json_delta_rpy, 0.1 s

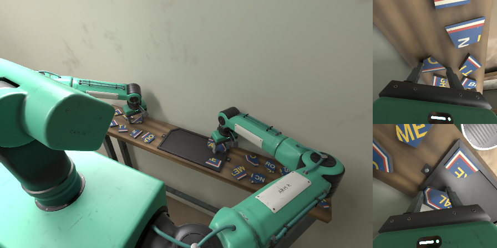R 635 -154 25, 5 6 -100, -75 66 0, 61. L 634 334 22, 13 21 -97, -84 54 0, 62. Base. Camera -25 -283 780, 67 32 -68, 43 -90 0

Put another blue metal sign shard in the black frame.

{"right": {"position": {"x": 0.1, "y": 0.1, "z": 0.9}, "grip": 0.65}, "left": {"position": {"x": 0.0, "y": 0.0, "z": 0.4}, "grip": 0.52}}
